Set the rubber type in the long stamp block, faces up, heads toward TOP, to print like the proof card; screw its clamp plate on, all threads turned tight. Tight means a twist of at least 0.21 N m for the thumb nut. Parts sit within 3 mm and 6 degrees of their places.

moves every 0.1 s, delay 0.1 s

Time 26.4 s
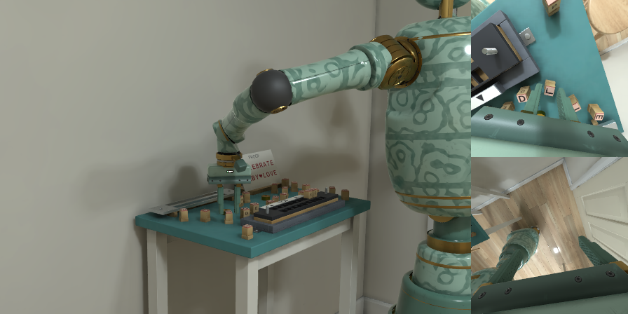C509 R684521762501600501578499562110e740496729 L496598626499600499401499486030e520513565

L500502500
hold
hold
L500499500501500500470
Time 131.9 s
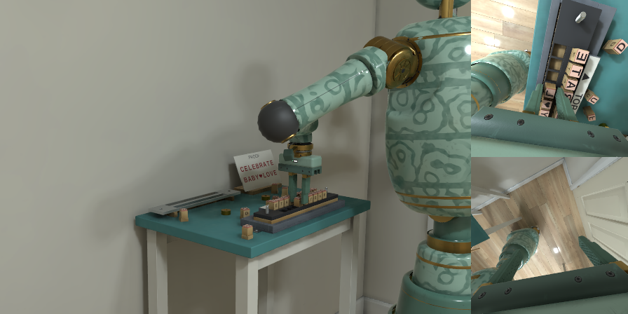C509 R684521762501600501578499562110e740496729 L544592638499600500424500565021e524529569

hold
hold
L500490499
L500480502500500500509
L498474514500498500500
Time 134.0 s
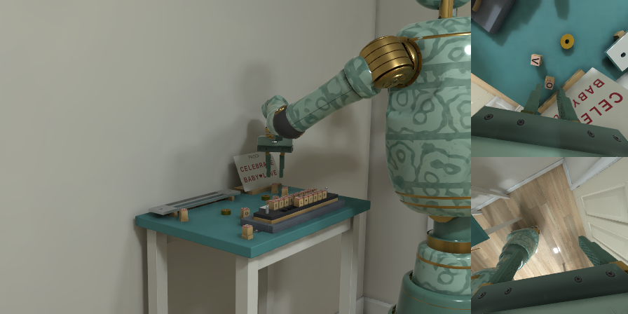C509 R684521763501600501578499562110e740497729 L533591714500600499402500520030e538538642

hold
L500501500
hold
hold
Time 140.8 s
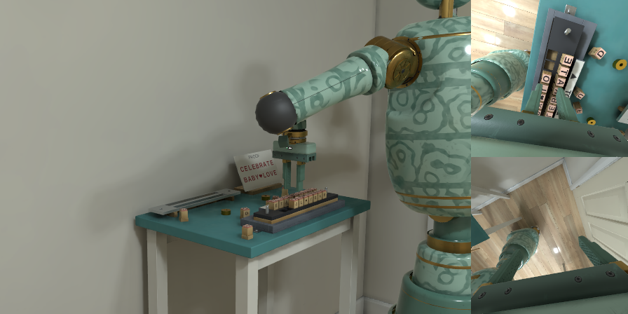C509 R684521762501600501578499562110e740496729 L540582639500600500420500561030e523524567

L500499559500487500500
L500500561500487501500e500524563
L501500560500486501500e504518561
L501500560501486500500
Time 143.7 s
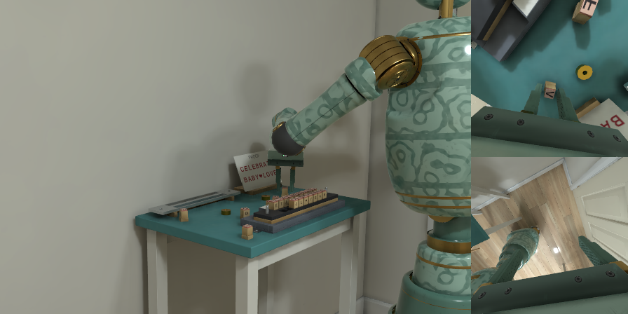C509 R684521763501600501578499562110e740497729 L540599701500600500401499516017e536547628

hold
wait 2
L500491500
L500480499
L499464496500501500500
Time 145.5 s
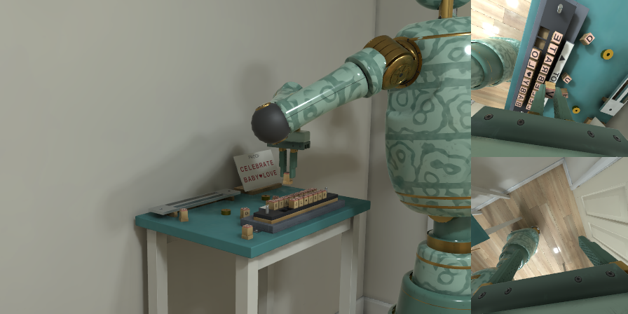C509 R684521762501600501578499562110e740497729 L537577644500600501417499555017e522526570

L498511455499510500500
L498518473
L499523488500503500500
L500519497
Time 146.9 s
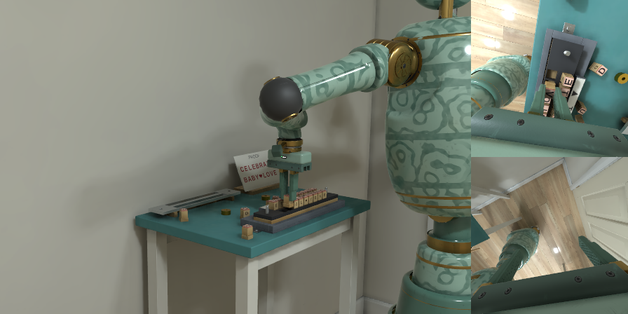C509 R684521762501600501578499562110e740497729 L536588629500600500424500565017e525517559

L501505500
L501505500
L500506500
L500505499
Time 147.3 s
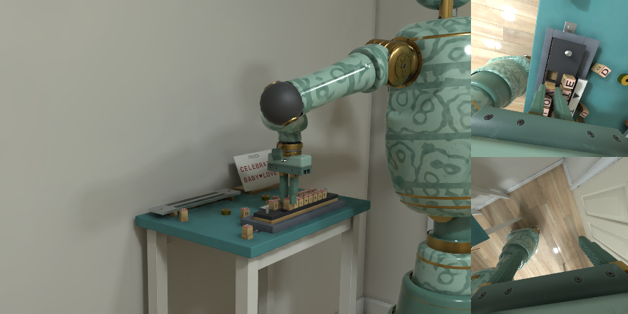C509 R684521762501600501578499562110e740497729 L536591629500600499424500565017e525519559

L500503499
L500501500500500500510
L500500500500500500504
hold
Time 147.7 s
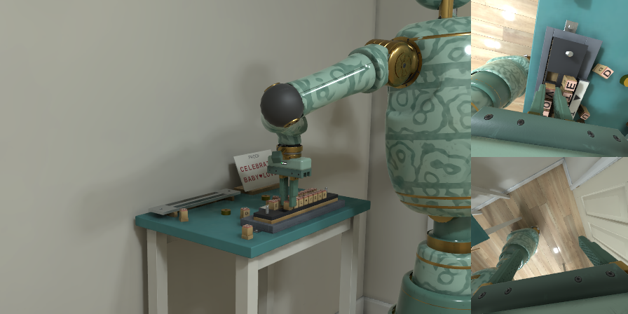C509 R684521762501600501578499562110e740497729 L536592629500600499424500565017e526520559

hold
hold
hold
hold
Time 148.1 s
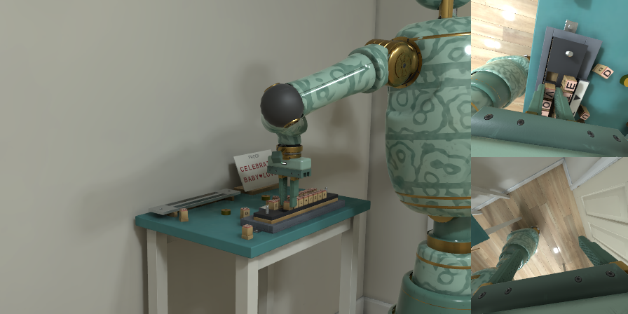C509 R684521762501600501578499562110e740497729 L536592629500600499424500565021e526520559

hold
L500491500
L499482500501501501500
L492475502501507501500
L484475504500516500509
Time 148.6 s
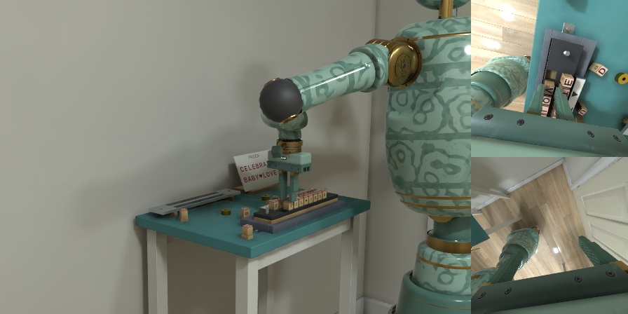C509 R684521762501600501578499562110e740497729 L535586629499600500426499568021e524515559

L472483507499528500500
L463494510499538500500
L458499512500543500500
L457500512500543500500
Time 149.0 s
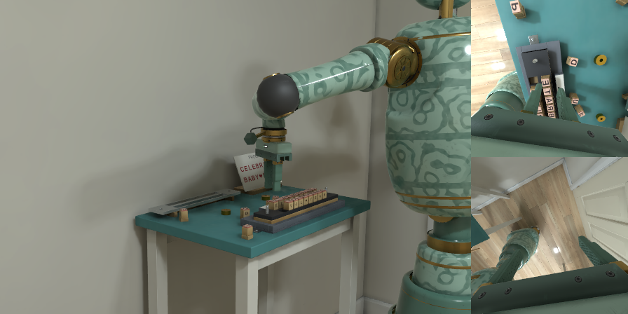C509 R684521762501600501578499562110e740497729 L521582633499600500467500594030e523516561

L457500512500544500500
L457500512500544500500e499522516
L457500512500544501500e499522519
L457500511500544501500e499521522
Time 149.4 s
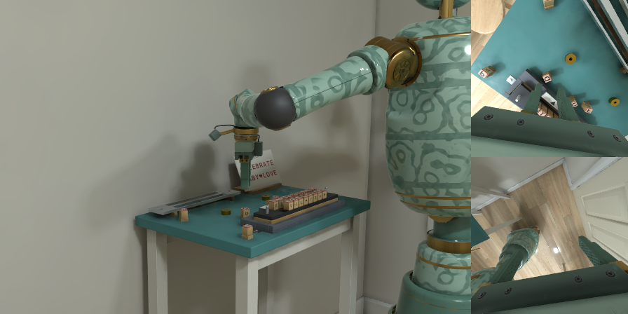C509 R684521762501600501578499562110e740497729 L503581638500600500529500596030e523524568

L457500511500544501500
L457501512500544501500
L458502512500543501500
L461505511500540501500
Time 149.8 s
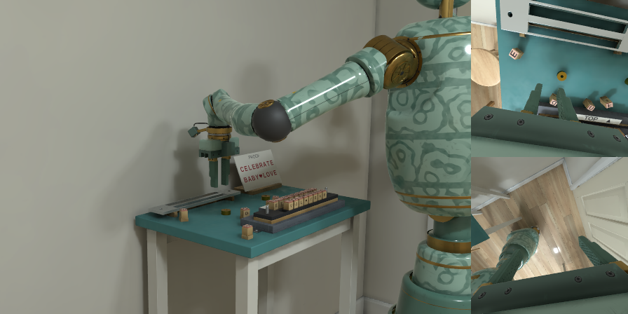C509 R684521762501600501578499562110e740496729 L488582642500600500574500567030e522530577

L471514507500530501500
L483522504500518501500
L492521501500508501500
L497514500
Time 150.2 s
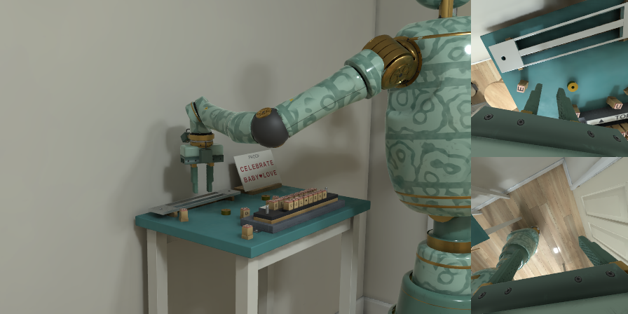C509 R684521762501600501578499562110e740496729 L477589645501600500594499534030e522536588

hold
L500502500
L500500500
hold
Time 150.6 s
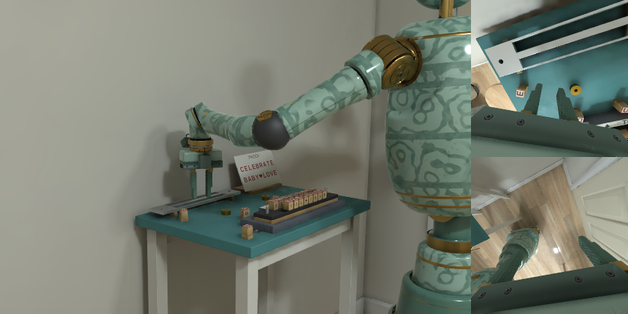C509 R684521762501600501578499562110e740496729 L477591645500600500594500534030e522537588

B500501500
B499507500
B496518500
B494530500
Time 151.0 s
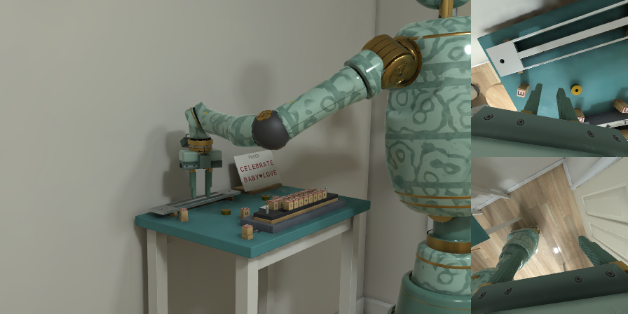C509 R683521761501600500578499562110e738496726 L475590643500600499594501534030e520537586

B493535501
B493533501
B494525500
B497512500
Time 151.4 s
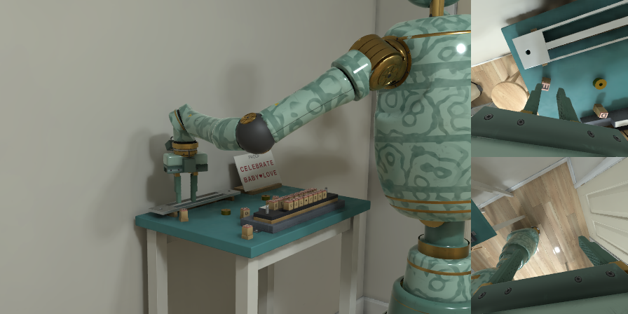C509 R673520749501600501578499563110e729496716 L466591632500600500594500535030e512537575

hold
hold
hold
hold
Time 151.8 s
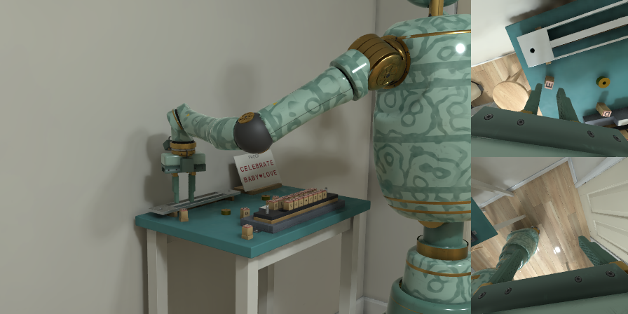C509 R673521750501600501578499563110e729496716 L466590632500600500594500535030e512537575

hold
hold
hold
L500507500
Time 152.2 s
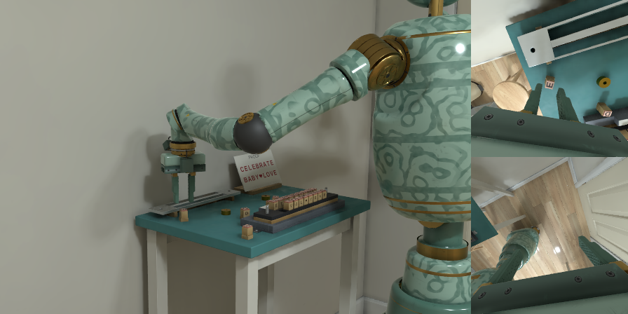C509 R673521749501600501578499563110e729496716 L466590631500600500594500535030e511537575

L499515499
L500518500
L500515500
L500510500
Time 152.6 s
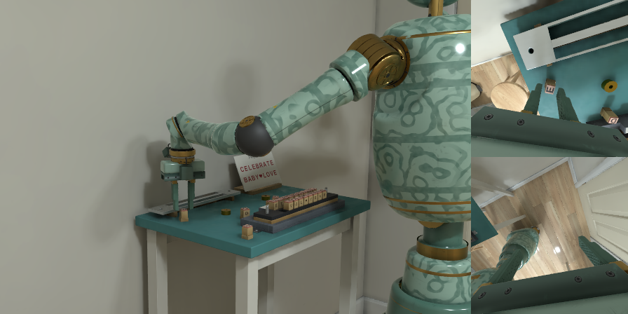C509 R673521749501600501578499563110e729496716 L466597631500600500594500535030e513539576

L500506499
L500503500
hold
hold
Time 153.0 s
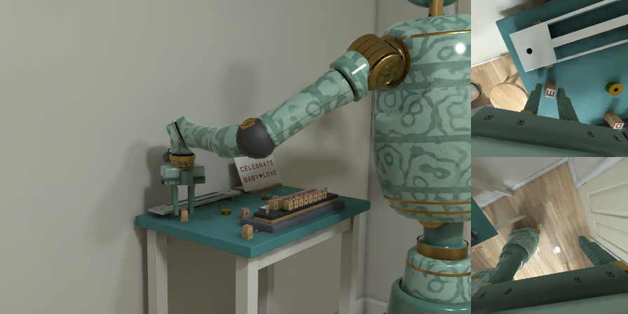C509 R673521749501600501578499563110e729496716 L466599631500600500594500535030e513540577

L500499500500500500470
hold
hold
hold
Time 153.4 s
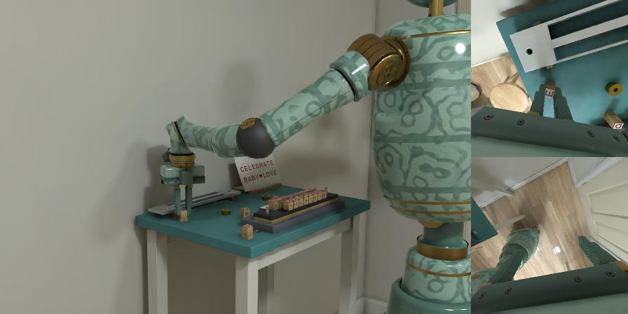C509 R673521749501600501578499563110e729496716 L466599631500600500594500535017e513540577

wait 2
L500491499
L501480499
L504463500500497500500
L509453499500492500500
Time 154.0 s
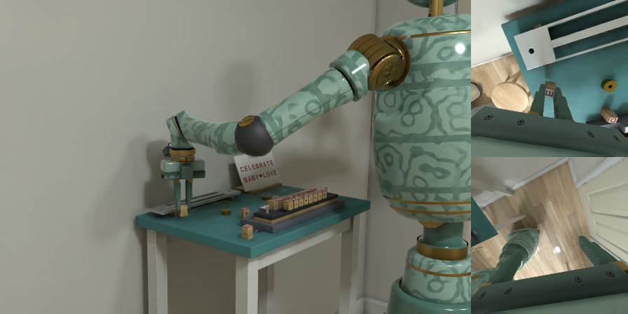C509 R673521749501600501578499563110e729496716 L466591631500600500593500536017e512537575

L521456497500481500500
L534468496500469499500
L544483495500461499500
L547494494500459499500
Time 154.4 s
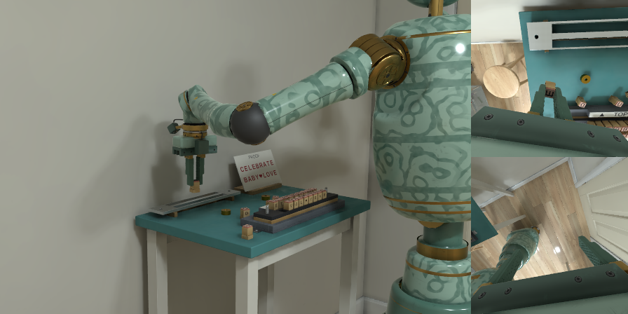C509 R673521749501600501578499563110e729496716 L476577630499600500578501563017e510530568

L548500494500458498500
L548500494500457498500
L548500494500457499500
L549501494500457499500
